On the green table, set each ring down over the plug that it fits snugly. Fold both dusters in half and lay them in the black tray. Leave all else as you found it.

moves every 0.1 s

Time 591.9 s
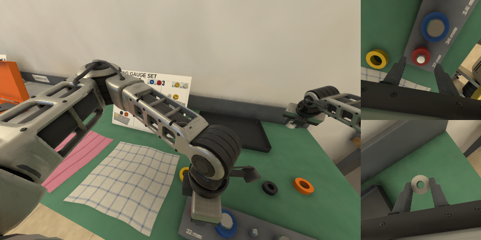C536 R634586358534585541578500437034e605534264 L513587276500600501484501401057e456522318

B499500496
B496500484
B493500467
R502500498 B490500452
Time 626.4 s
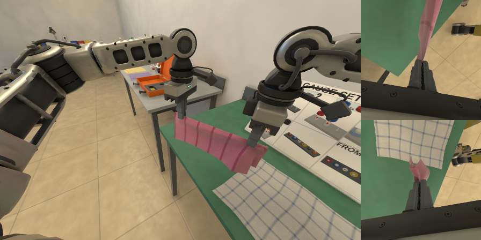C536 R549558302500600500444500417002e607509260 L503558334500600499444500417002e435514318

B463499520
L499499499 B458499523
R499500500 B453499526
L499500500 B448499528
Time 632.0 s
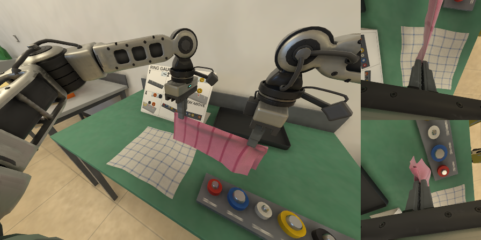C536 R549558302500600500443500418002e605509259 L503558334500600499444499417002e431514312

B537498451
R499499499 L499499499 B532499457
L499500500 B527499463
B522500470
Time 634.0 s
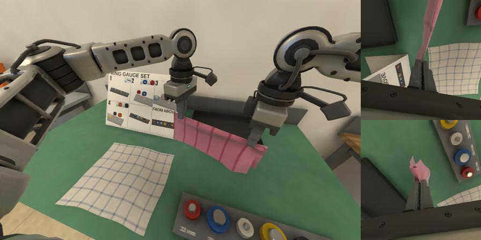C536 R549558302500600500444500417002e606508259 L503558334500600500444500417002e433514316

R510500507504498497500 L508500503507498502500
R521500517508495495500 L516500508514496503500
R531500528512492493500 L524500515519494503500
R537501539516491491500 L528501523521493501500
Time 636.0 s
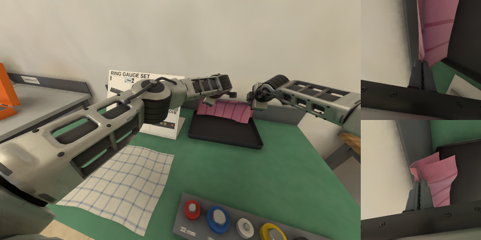C536 R591574383517569570484572433002e593529274 L537574397494565576459568439002e485529310

R494531475492500502500 L494531475492497502500
R493529472491500502500 L492529472492497502500
R493529470491500502500 L492529470491497502500e488500506
R493528470491500502500 L492529470491496502500
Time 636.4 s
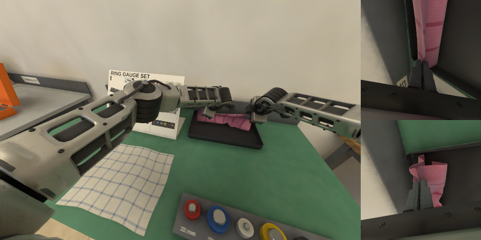C536 R588587371515578561482562424002e599531270 L534586384489573567460559430002e479531313

R493528470491500502500 L492528470492496502500
R493527471491500502500 L493528470492497502500
R493526473492500502500 L493525473492497502500
R494522477493500502500 L495521477493498501500
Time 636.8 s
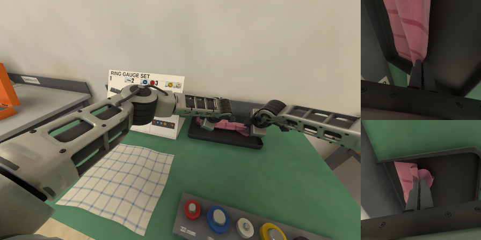C536 R585598358512585551480552417002e604534266 L531598372484580558462549422002e475534314

R497512487 L497513487496499501500
R499504496 L499504496
hold
R500500500
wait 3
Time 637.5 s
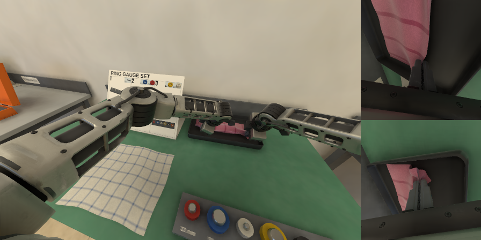C536 R584600356512586549480550416002e605535265 L530600370483581556462547420002e475535314

L500499501
hold
hold
hold
R500500500500500500522 L500500500500500500522
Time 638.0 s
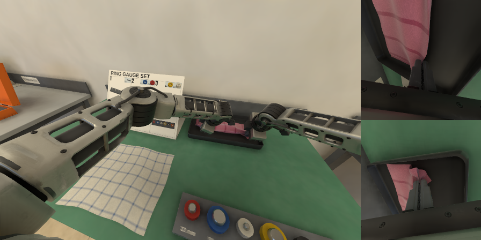C536 R584600356512586549480550416002e605535265 L530600370483581556462547420002e475535314

hold
hold
hold
L499499498
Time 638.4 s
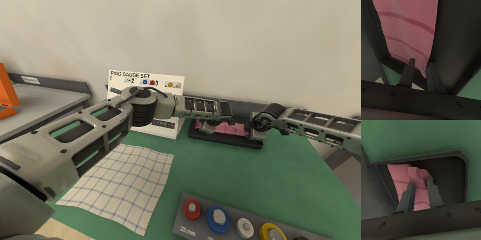C536 R584600356512586549480550416024e605535265 L530600370483581556462547420024e475535314

L497496494
R499499498 L496486487497498500500
R498495494499500500500 L495472478492496502500
R497485487496500501500 L489469476489497502503
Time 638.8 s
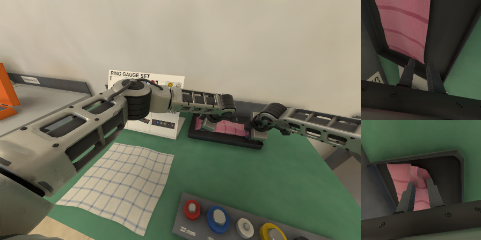C536 R584598354512587548480549415024e606534264 L528591363480585549464541416024e472531316

R495471478492501502500 L479476481491499499500e472478506
R489468477490501502500 L467486480492501497505
R482476482492501502500e499481500 L458494469491502496500
R471486484494502502504 L451499464489502496508
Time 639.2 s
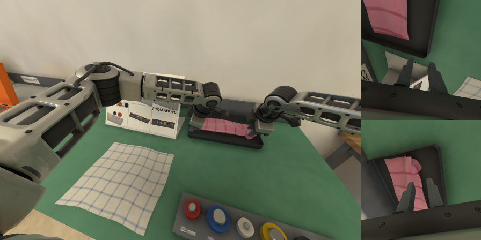C536 R578586345509592537477538411024e607527262 L513586351485591538464531412032e454523319

R457494479493504502500 L446501468489502496500
R448499474492504502505 L442502473489502496503
R445500473492504502500 L440501478489503496500
R445500473493504502500 L440500482488503496503
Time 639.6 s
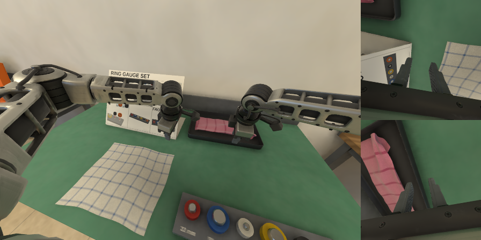C536 R555586334508596526470527409031e601524268 L487586341493597524462519410038e425524315

R446500473493504502500 L439501484488503497500
R446501473492504503505 L437501487488504497503
R446501473492504503500 L437501489489504497500
R445500473493504503503 L443502489490504497500
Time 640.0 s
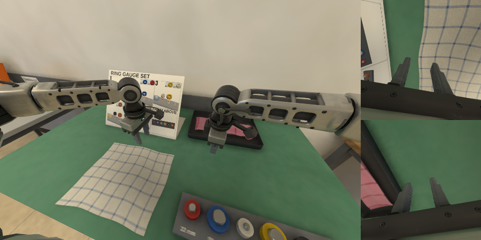C536 R531586323506599515463516408039e590524275 L460586335498600507457506410041e399527300

R445500473493504503500e467499515 L454503487491503498500
R446500473492504503503e464500514 L470503489494502499500
R446500474493505503500e463501512 L487502495497501500500
R452501476494504503500e465505510 L497500499499500501503
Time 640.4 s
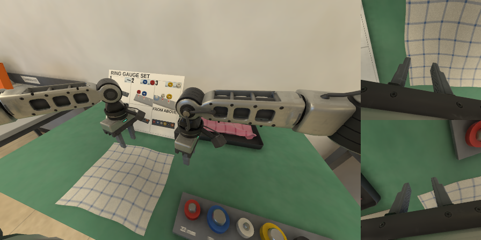C536 R507586311502600504457505410042e574524282 L449587332500600500455500411043e390528291

R462503481495503503500e475507506
R476503488497502502500e484503503
R489501495e493501501
R498500499499500501500
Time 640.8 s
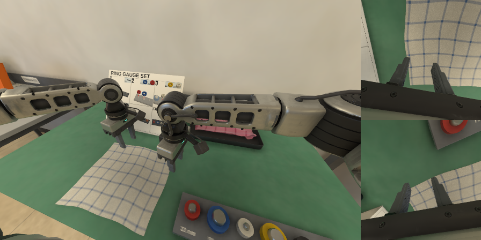C536 R498587307500600500454500411042e566525284 L449587332500600500455500411044e390528291

hold
hold
hold
hold
B499500505
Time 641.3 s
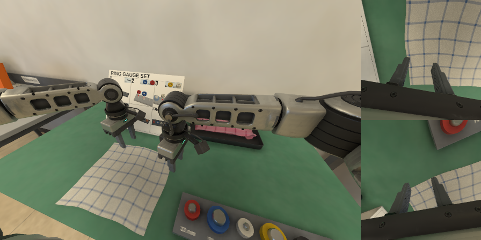C536 R498587307500600499455499411042e566526284 L449587332500600500455500411044e390528291

B496500519
R499500500 B492500537
L498500499 B489500550
B488499552
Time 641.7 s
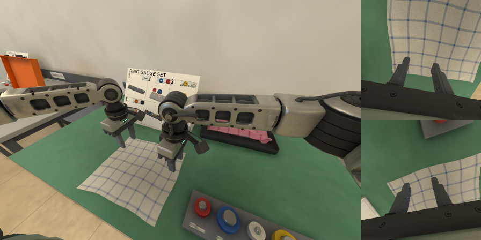C536 R498587307500600499455499411042e568526283 L449587332500600500455500411044e392528294

B490499544
B494500527
hold
L502501501
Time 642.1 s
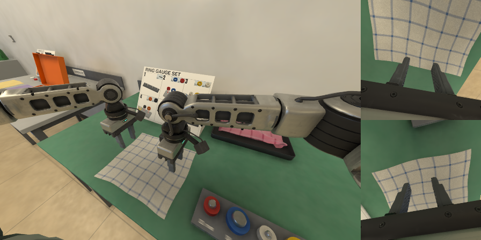C536 R498587307500600499455499411042e566526284 L449587332500600500455500411044e390528290

R501500500
hold
hold
hold
R495520501 L494519501
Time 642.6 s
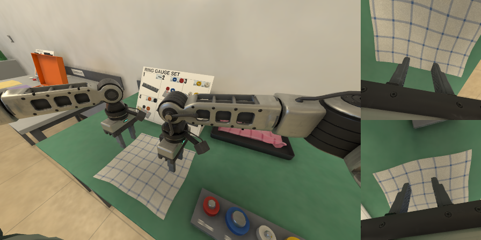C536 R498587307500600499455499411042e566526284 L450587332500600500455500411044e390528291

R490537502501500500500 L489536502
R492536502 L491536502
R498525500 L498525501
R501518500500500500500 L501517500
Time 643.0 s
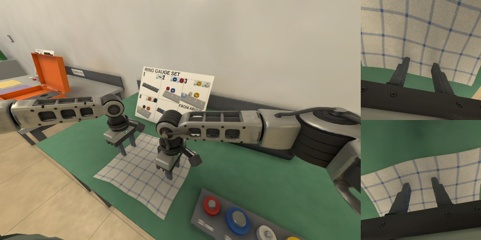C536 R495601307500600500455500411042e562533284 L447601332500600500455499411044e390532290

R500513500 L500513500
R500507500
R500503500500500500497 L500502500500500500493
R500503500500500500496
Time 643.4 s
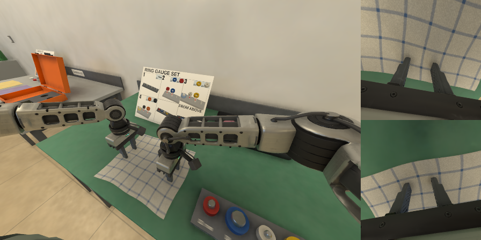C536 R495604307500600500455500411040e562535284 L446604333500600500455500411038e390532291

R500503500500500500490 L500503500500501500492
R501503500500500500490
R501503501500500500490 L500502500500500500490
L500502500500499500490
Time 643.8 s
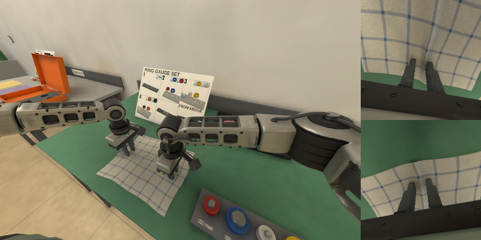C536 R495604307499600500455500411021e562535284 L447604333500600500455500411021e390532291

R501503501500500499490 L500503500500500500490
R501503501500500499490 L500503500500500500490
R501503500500500500494 L500502501500500500494
R501503500500500500494 L500503501499500500494
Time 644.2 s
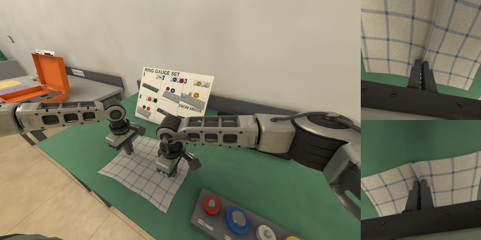C536 R495604307500600500455500411003e562535285 L447604332500600500455500411003e390532291

hold
hold
hold
hold
R501490501 L500490501
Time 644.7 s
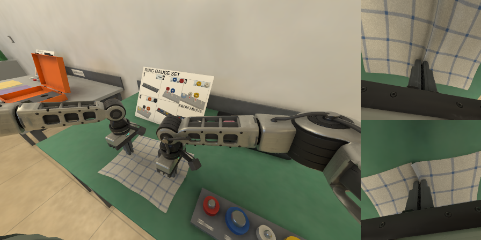C536 R495603307500600500455500411002e562535284 L446603332499600499455499411002e390532291

R501476501 L500475501
R501460500500500500495 L500460500
R500451499 L500452500
R500448500 L500449500
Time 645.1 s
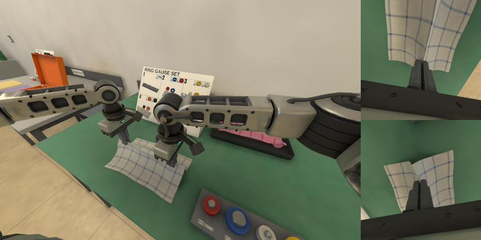C536 R495585307500600501455500411002e563527284 L447585332500600500455500411002e389529289

R500449500 L500448500500500500500e500486499
R500449500 L500448500e502484501
R500450500 L500450500
R500458500 L500459500
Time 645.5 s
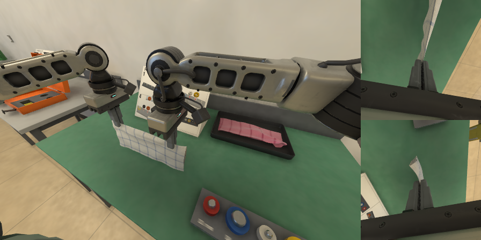C536 R495562307500600500455500411002e563515283 L447562332500600500455500411002e390523290

R500469499 L500469500
R500484499 L500484501
R500495500 L500495501
hold
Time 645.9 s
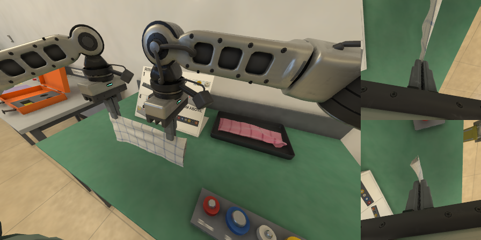C536 R495556307500600500455500411002e562511282 L447556332500600500455500411002e391521291

hold
hold
hold
R500501501 L500501500
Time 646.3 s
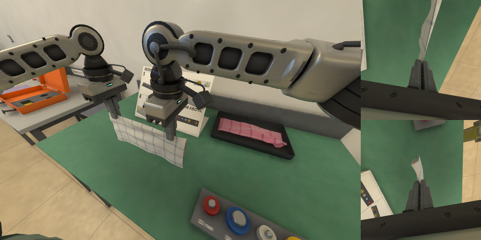C536 R495556307500600500455500411002e562511282 L447556332500600500455500411002e391521291

hold
L500501500
hold
hold
hold
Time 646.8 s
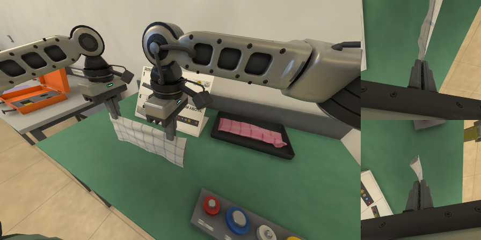C536 R495556307500600500455500411002e562511282 L447556332500600500455500411002e391521291

hold
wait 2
B501500497
B504500485
B508500468
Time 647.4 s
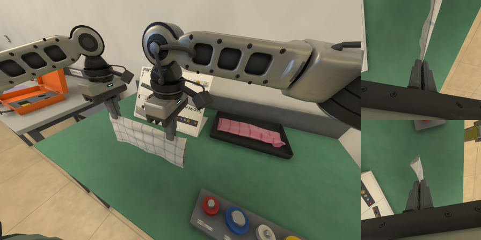C536 R495556307500600500455500411002e562511282 L447556332500600500455500411002e391521291

R502501501 B512499455
L501500501 B513499451
R501500500 L501500501 B511500457
B506500473
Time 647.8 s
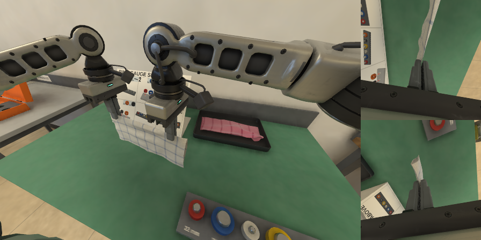C536 R495556307500600500455500411002e562511282 L447556332500600500455499411002e391521291

L498500499
hold
hold
hold
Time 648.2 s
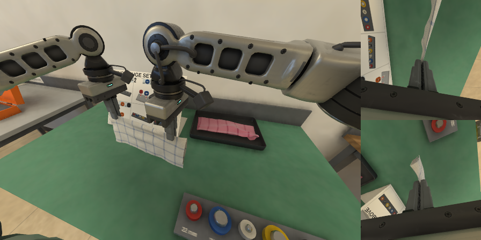C536 R495556307500600500455500411002e562511282 L447556332500600500455500411002e391521291

R500500500
hold
hold
hold
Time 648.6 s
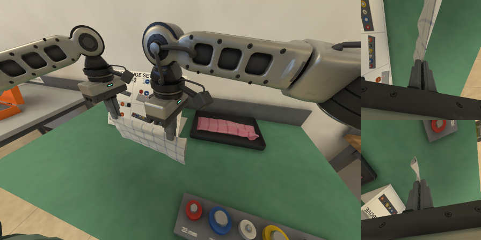C536 R495556307500600500455500411002e562511282 L447556332500600500455500411002e391521291

hold
hold
hold
hold
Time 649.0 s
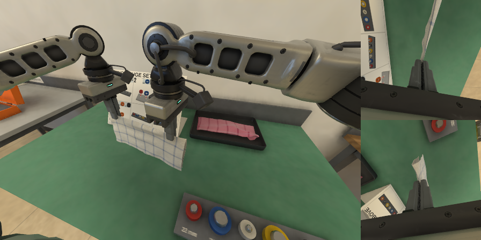C536 R495556307500600500455500411002e562511282 L447556332500600500455500411002e391521291

R514500501502499499500 L513500499503499502500
R529500502504499498500 L529500499507499503500
R544500504506498497500 L543500500510499503500
R553500506507497496500 L551500501511498503500
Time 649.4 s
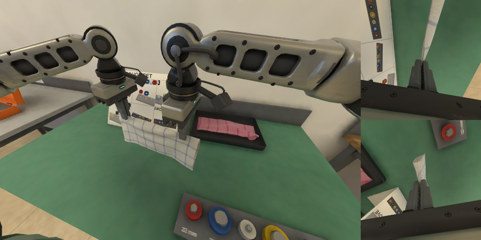C536 R507556308503600506457507410002e572510280 L458556332496600509456506410002e397519297

R557500509508497496500 L555500503512497502500e536485528
R558500512509497496500 L555500506512498502500e542484527
R557501515510497495500 L554500509512499502500
R556501519510497495500 L553501513512499501500
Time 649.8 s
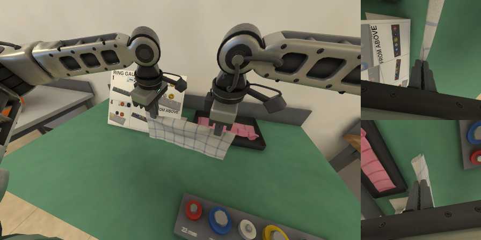C536 R532557313508598520462522410002e592511271 L482556335492596527458521412002e415512309

R554501523510496496500 L552502517512498499500
R553501526511496496500 L550501520511498497500
R551501531511497495500 L548501524511499496500
R548501535511497496500 L545502529511499496500e539498507
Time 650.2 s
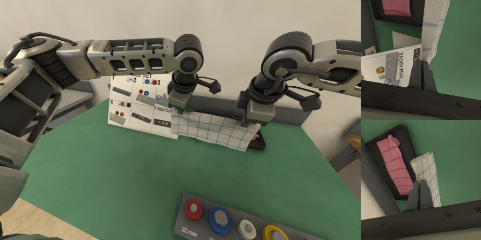C536 R555557325513593536469538413002e606514262 L504557343494590543462537415002e436511316

R545502539512496496500 L542502533511499496500e536498504
R542501542512496496500 L540501536511499496500
R538501545512496497500 L536502540511499496500
R535502549512496497500 L532502544512499496500
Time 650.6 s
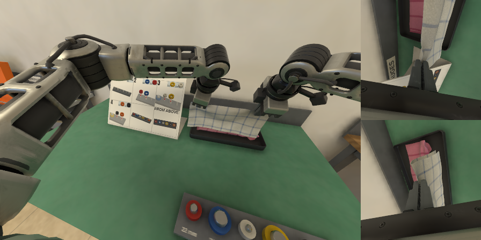C536 R574558343515584552477554419002e611518258 L523558358498583556466552422002e452512317

R531503551511497497500 L528502547512500497500
R527502552511499497500 L525502549511501497500
R523501553512499497500 L522502552510501497500e530510496
R519502552511500498500 L519502553510502498500
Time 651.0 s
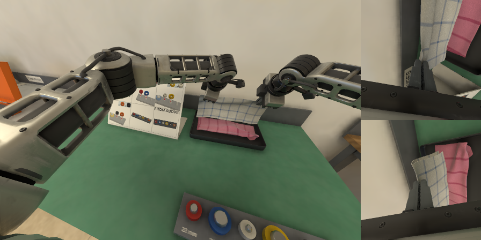C536 R588559365517574565482567428002e606523263 L535559379502573569469566431002e467517316

R514501544509500498500 L513502545509502498500
R508503533507500499500 L507504535507501499500
R503515518 L502515520504501499500
R499529505 L499528506501501500500
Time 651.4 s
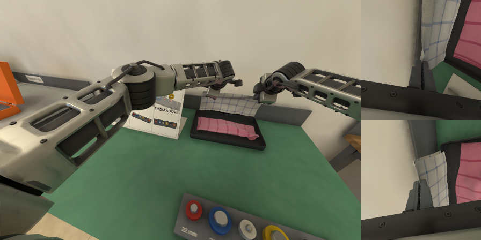C536 R593562379518568571484574434002e599527270 L540562393505566575469573439002e476523314

R495533492498500501500 L495534493497499501500
R494532481494500501500e510505492 L493533481494498501500
R493530474492500502500 L492530474493498502500
R492528471491500503500 L491529472492498502500
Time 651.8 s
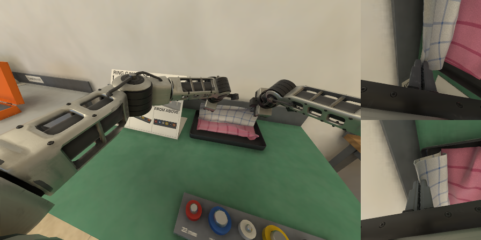C536 R591576372517573567482569430002e602531267 L538576386502571570469567433002e473528315

R492529470491500503500 L492529471491498502500
R492528470491500502500 L492528471491499502500
R492528470491500502500 L492528471492499502500
R492528471492500502500 L492528470492498503500e495503501
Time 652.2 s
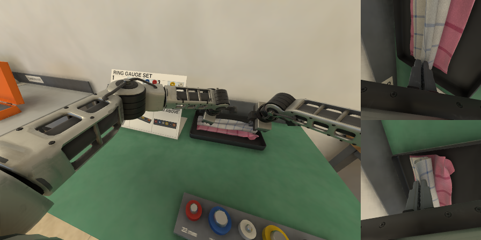C536 R587589359514581556480558421002e607534262 L534589373499579561468558425002e468532317

R493527472492500502500 L492526472492498503500
R494523475493500502500 L494522476493498502500
R496513486496500501500 L496515486
R499505496 L498505495
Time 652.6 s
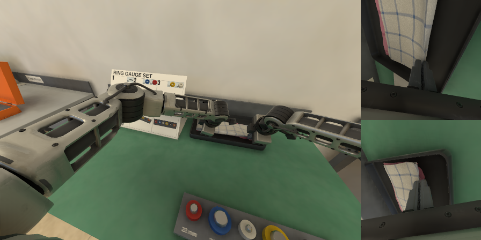C536 R584598349512586549479551416002e610537259 L532598363495584554468550419002e467534317

L499500500499500500500
hold
hold
L500500500
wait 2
R499499500
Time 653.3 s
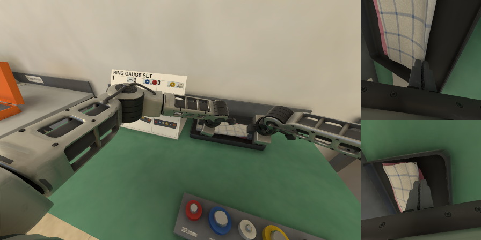C536 R584599349512586549479550416002e610537260 L531599363495585553469549419002e466534317

hold
hold
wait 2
R500500500500500500522 L500500500500500500522
hold
